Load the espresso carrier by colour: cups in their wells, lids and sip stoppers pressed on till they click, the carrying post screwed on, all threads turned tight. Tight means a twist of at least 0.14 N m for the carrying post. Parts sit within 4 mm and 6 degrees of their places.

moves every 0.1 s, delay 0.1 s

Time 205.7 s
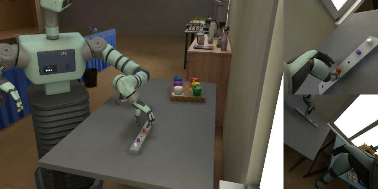C521 R379591458500600500589500454081t513490603i518589604m503590605e292574487 L500630499500600500403500524029t513481605i520440606m505440605e496596577

hold
hold
hold
L500499502
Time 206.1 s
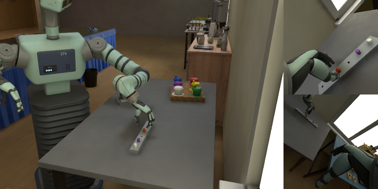C521 R379591458500600500589500454081t513490603i518589604m503590605e292574487 L500630499500600500403500524029t513481605i520440606m505440605e496596578

hold
L500498502
hold
hold
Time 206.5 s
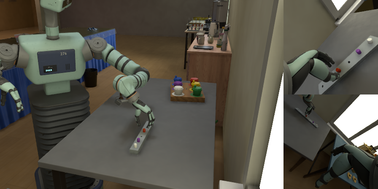C521 R379591458500600500589500454081t513490603i518589604m503590605e292574487 L501630500500600500403500524029t513481605i520440606m505440605e497596578

L500506500t499496500i500503500m501502500
L501512500t499493500i500506500m501505500
L501512500i500506500m500505500
L500508501t500494500i500506500m500505500
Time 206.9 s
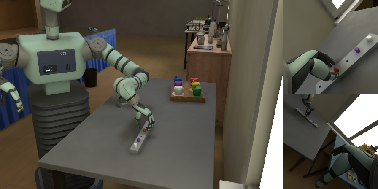C521 R379591458500600500589500454081t513490603i518589604m503590605e292574487 L501635499500600500403500524019t512476605i520445606m506444605e496598578

L499504501t500494500i500506500m500505500
Lt500494500i500506500m500505500
Lt500494500i500507500m500506500
Lt500498500i500507500m500506500
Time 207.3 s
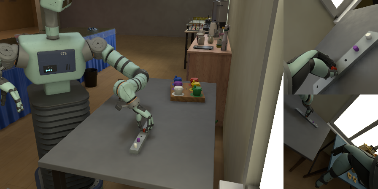C521 R379591458500600500589500454081t513490603i518589604m503590605e292574487 L501636499500600500403500524008t512471605i520451606m505449605e496599578

Lt500499499i500502499m500506500
Lt501493498i499504498m500502499
Lt502485496i498505498m499503498
Lt502479493i498508497m499505496
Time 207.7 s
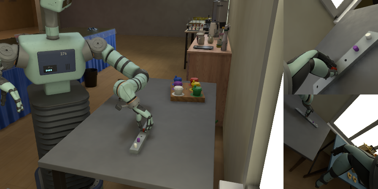C521 R379591458500600500589500454081t513490603i518589604m503590605e292574487 L501636499500600500403500524004t512470605i520454606m505452606e496599578

Lt502480492i498510496m499507496
Lm500508496
L500497501t503482493
L500491501
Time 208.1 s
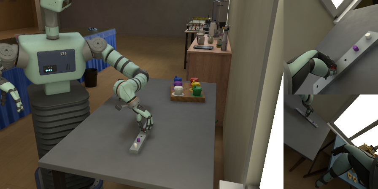C521 R379591458500600500589500454081t513490603i518589604m503590605e292574487 L501636499500600500403500524002t511468605i521455605m505451605e496599578

L500483502t503487496i497506498m500506497
L501472502
L502463504t504487496m499507497
L505460512
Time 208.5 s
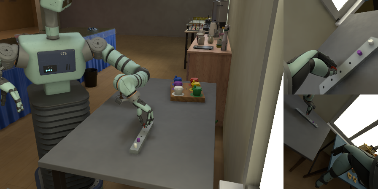C521 R379591458500600500589500454081t513490603i518589604m503590605e292574487 L501627500500600500403500524003t511468605i521454606m506451606e497596578

L510461521t504486495i498508497
L516470532t503484494i498509496m500508496
L520480541t503483493i498510496
L523489547t504482493m500509496
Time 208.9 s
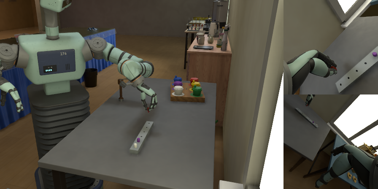C521 R379591458500600500589500454081t513490603i518589604m503590605e292574487 L508612513500600499403500524002t512468605i521454606m506451605e505587589

L524496549
L524499548
L524500548
L524500548e499488551
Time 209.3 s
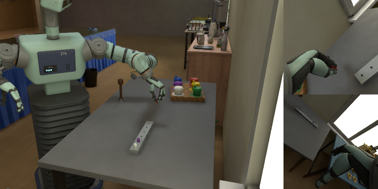C521 R379591458500600500589500454081t513490603i518589604m503590605e292574487 L517612531500600499403500524002t512468605i522455606m506451605e508583607

L524499548e495486550
L524498548e492483549
L523498548e488487546
L522499547e484499543
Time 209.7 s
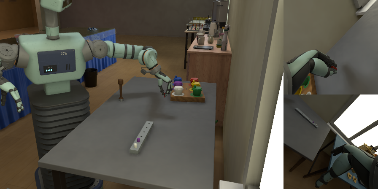C521 R379591458500600500589500454081t513490603i518589604m503590605e292574487 L529612555500600499403500524002t512468605i522455606m506451605e505575636

L523499548e481512539
L524500549
L524500548
L524500549
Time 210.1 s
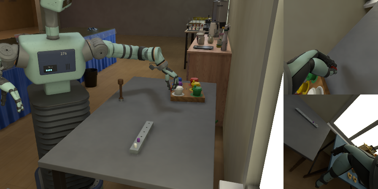C521 R379591458500600500589500454081t513490603i518589604m503590605e292574487 L540611575500600499403500524002t512468605i522455606m506451605e495582652

L523500549
L523500549
L523500548
L523500548
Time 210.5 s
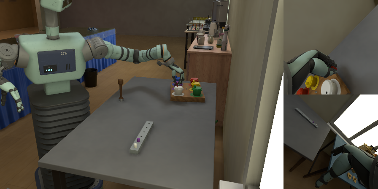C521 R379591458500600500589500454081t513490603i518589604m503590605e292574487 L551611597500600499403500524002t512468605i522455606m506451605e486588661

L523500548t505483493i496510496m499510495e488511507
L523500548e491510504
L523500547
L523500547
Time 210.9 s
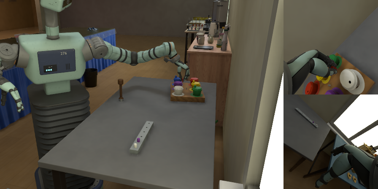C521 R380591458500600500589500454081t513490603i518589604m503590605e293574487 L562611618500600500403500524002t513468605i521454606m506451605e482592664

L523501547
L522502547
L522503547
L522504545
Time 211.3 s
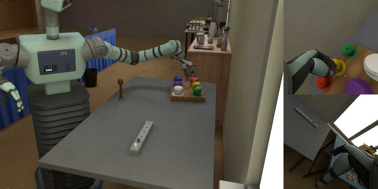C521 R380591458500600500589500454081t513490603i518589604m503590605e293574487 L571612636500600500403500524002t513468605i521454606m506451605e482591664

L521504543
L518503538
L514502530
L509501520
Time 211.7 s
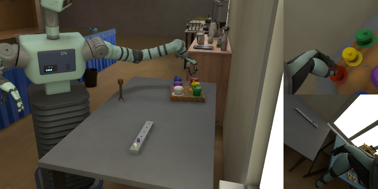C521 R380591458500600500589500454081t513490603i518589604m503590605e293574487 L580614654500600500403500524002t513468605i521454606m506451605e487587661

L505500511
L502500505
hold
hold
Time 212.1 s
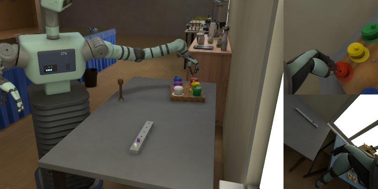C521 R380591458500600500589500454081t513490603i518589604m503590605e293574487 L583614659500600500403500524002t513468605i521454606m506451605e490584658

L498498500
hold
L499499500
L499502500
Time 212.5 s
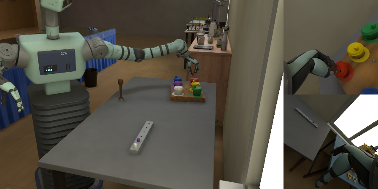C521 R380591458500600500589500454081t513490603i518589604m503590605e293574487 L583614659500600500403500524002t513468605i521454606m506451605e490585659

L499506500
L498507500
L498506500
L498505500
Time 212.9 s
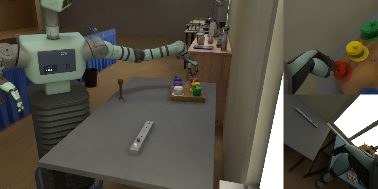C521 R380591458500600500589500454081t513490603i518589604m503590605e293574487 L583618658500600500403500524002t513468605i521454606m506451605e489586658

L499503500
L499501500
L499501500
hold
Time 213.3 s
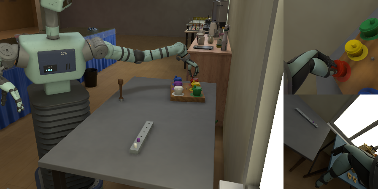C521 R380591458500600500589500454081t513490603i518589604m503590605e293574487 L583620658500600500403500524002t513468605i521454606m506451605e489587658

hold
hold
hold
hold
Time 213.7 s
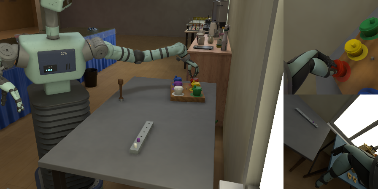C521 R380591458500600500589500454081t513490603i518589604m503590605e293574487 L583620658500600500403500524002t513468605i521454606m506451605e489587658

L497498500
hold
hold
hold
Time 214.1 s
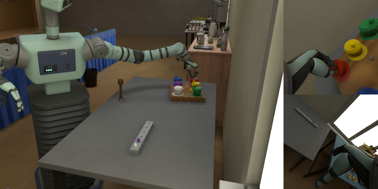C521 R380591458500600500589500454081t513490603i518589604m503590605e293574487 L582620658500600500403500524002t513468605i521454606m506451605e489588658

L499499500t502491497i498505498m499505497
L499501500t499500500i500501500m500501500
Lt500501500i500499500m500499500
Lt500501500i500498500m500498500
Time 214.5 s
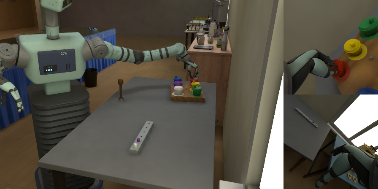C521 R380591458500600500589500454081t513490603i518589604m503590605e293574487 L582621658500600500403500524005t513470605i521453606m506451605e489588658

Lt501501500i500498500m500497500
Lt501502500i500497500m500497500
L499495500t500507499i500490499m500491500
L499491500t500511499i499488499m500489500
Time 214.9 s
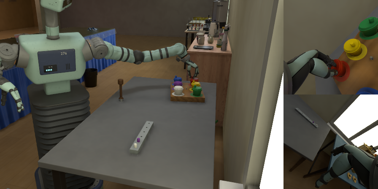C521 R380591458500600500589500454081t513490603i518589604m503590605e293574487 L582621658500600500403500524010t513472605i521450606m506448605e489588658

L499489500m499493500
L499489500m499498500
L499489500t500502500i500499500
L498491500
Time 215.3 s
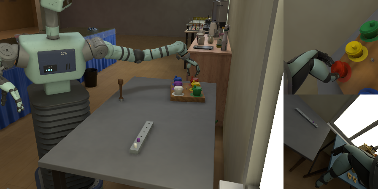C521 R380591458500600500589500454081t513490603i518589604m503590605e293574487 L583617658500600500403500524029t513481604i520439605m505439605e489586658

L498494501
L499497501
hold
hold
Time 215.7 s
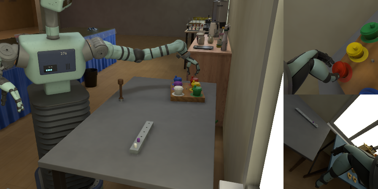C521 R380591458500600500589500454081t513490603i518589604m503590605e293574487 L582615658500600500403500524029t513482604i521440605m505440605e489585659

L503499499
L507499499
L510499499
L511500499
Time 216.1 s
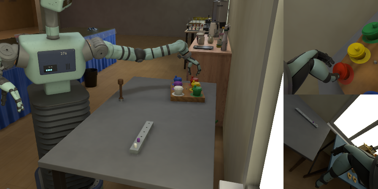C521 R380591458500600500589500454081t513490603i518589604m503590605e293574487 L586616657500600500403500524029t513482604i521440605m505440605e493583655

L508501499
L504503500
L501505501
L499507500
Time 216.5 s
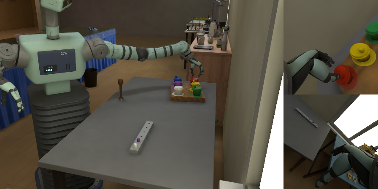C521 R379591458500600500589500454081t513490603i518589604m503590605e293574487 L588617657500600500403500524030t513482604i521440605m505440605e495582652

L499511501
L501515502
L502517502
L502518502
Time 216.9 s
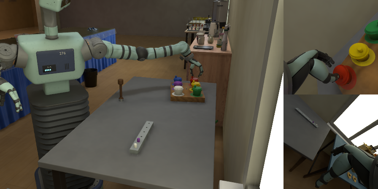C521 R378591458501600500589499454081t513490603i518589604m503590605e293574487 L588618656500600501403500524029t511482604i521440605m505440605e496581650

L503518503
Lt502500502
Lt503499502
Lt503499502
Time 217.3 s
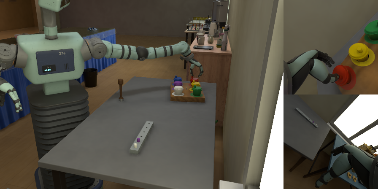C521 R378591458501600500589499454081t513490603i518589604m503590605e293574487 L588618656499600501403499524030t511482604i521440605m505440605e497581649

L502517504t504499501
L502507504t504499501
L502497503
L502488502t503500501
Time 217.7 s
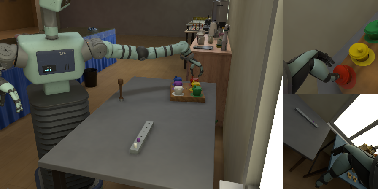C521 R379591458500600500589500454081t513490603i518589604m503590605e293574487 L588618657498600501403498524029t513482605i521440605m505440605e497581650

L499482501t502499500
L494479495t499500499
L491481488t498500499
L486489476
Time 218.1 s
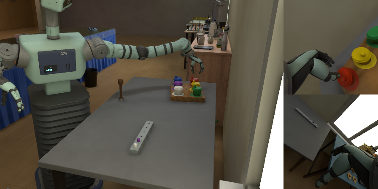C521 R380591458500600500589500454081t513490603i518589604m503590605e293574487 L588611655500600500403500524029t514481605i521440605m505440605e495580653

L481496465
L477499457
L474499452e488517507
L473499450
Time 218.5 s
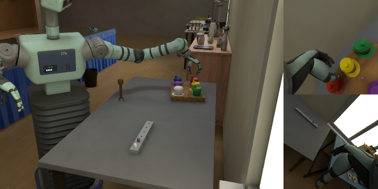C521 R380591458500600500589500454081t513490603i518589604m503590605e293574487 L580610639500600501403500523029t513481605i521440605m505440605e489586658

L473499450
L473498450
L473499450
L473499450
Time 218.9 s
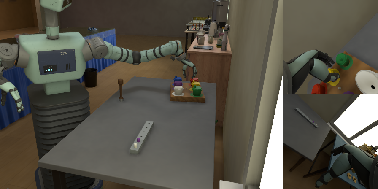C521 R380591458500600500589500454081t513490603i518589604m503590605e293574487 L568610617501600501403500523029t513481605i521440605m505440605e486590660

L474498451
L474498451e512495488
L474498450
L474498450
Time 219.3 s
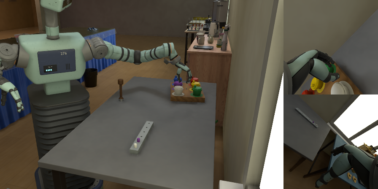C521 R380591458500600500589500454081t513490603i518589604m503590605e293574487 L557610595500600501403500523029t513481605i521440605m505440605e489588657

L474498451
L474498450
L473498450
L474497450e521480467
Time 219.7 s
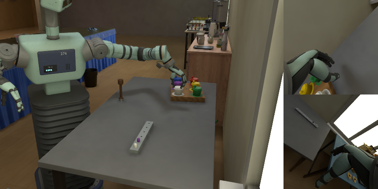C521 R379591458500600500589500454081t513490603i518589604m503590605e293574487 L544610570500600501403500524029t513481605i521440605m505440605e499578646

L474497451e520483461
L475497452e518490457
L475497452e514505454
L475497451e511515449
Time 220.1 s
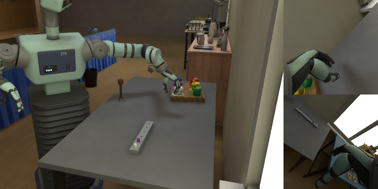C521 R379591458500600500589500454081t513490603i518589604m503590605e292574487 L534610551500600501403500523029t513481605i521440605m505440605e505574634

L474497450e507518445
L474498450e503519444
L474497451e498515444
L473498451e494513444
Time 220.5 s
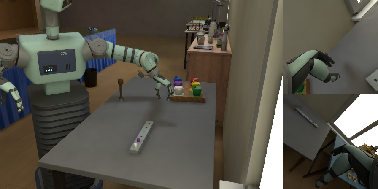C521 R380591458500600500589500454081t513490603i518589604m503590605e292574487 L523610529500600501403500523029t513481605i521440605m505440605e509581610

L474497452e490510444
L474498452
L474498452
L474499452
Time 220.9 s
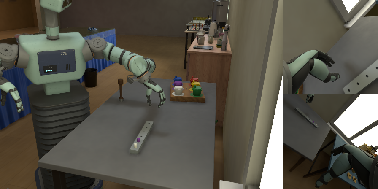C521 R379591458500600500589500454081t513490603i518589604m503590605e292574487 L511610506500600501403500524029t513481605i521440605m505440605e505585586

L474500452
L474505453
L476512455
L479523460
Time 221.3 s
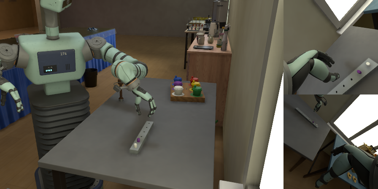C521 R379591458500600500589500454081t513490603i518589604m503590605e292574487 L500612485500600501403500523029t513481605i521440605m505440605e494585564

L481531466
L486533473
L490530481
L495522490
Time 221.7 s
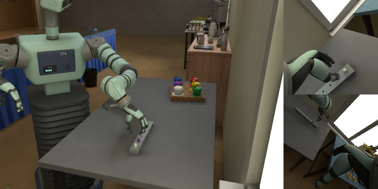C521 R379591458500600500589500454081t513490603i518589604m503590605e292574487 L491626469500600501403500523029t513481605i521440605m505440605e478587549

L499513498
L500506501
hold
L501499502
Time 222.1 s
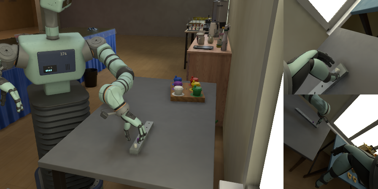C521 R379591458500600500589500454081t513490603i518589604m503590605e292574487 L491630467500600500403500524029t513481605i521440605m505440605e477588548

hold
hold
hold
L501499503
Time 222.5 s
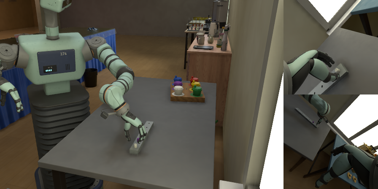C521 R379591458500600500589500454081t513490603i518589604m503590605e292574487 L491630467500600500403500524029t513481605i521440605m505440605e477588548

L502499504
L501499503
hold
hold
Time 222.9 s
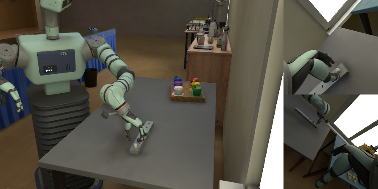C521 R379591458500600500589500454081t513490603i518589604m503590605e292574487 L491631468500600500403500524029t513481605i521440605m505440605e477588549

L500505501t500498500i499502500m500503500
L501512500t500495500i499505500m500505500
L501512501m500505500
L500508502t500495500i500504500m500505500
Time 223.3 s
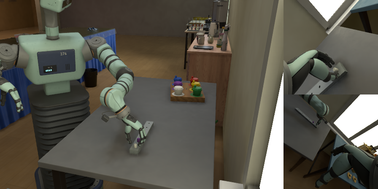C521 R379591458500600500589500454081t513490603i518589604m503590605e292574487 L492634468500600500403500524023t513478605i520443605m505443605e476589549

Lt500496500i500504500m500505500
Lt500496500i500504500m500505500
Lt499496500i500505500m500506500
Lt499496500i500505500m500506500
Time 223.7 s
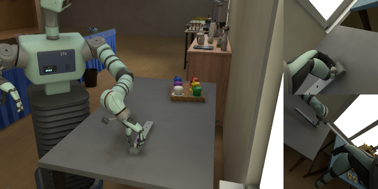C521 R379591458500600500589500454081t513490603i518589604m503590605e292574487 L492636468500600500403500524012t513474605i520448605m505449606e476590549

Lt500495500i500505500m500506500
Lt500500499i500505500m500501499
Li500505500
L500499501t500498500i500502500m500503499
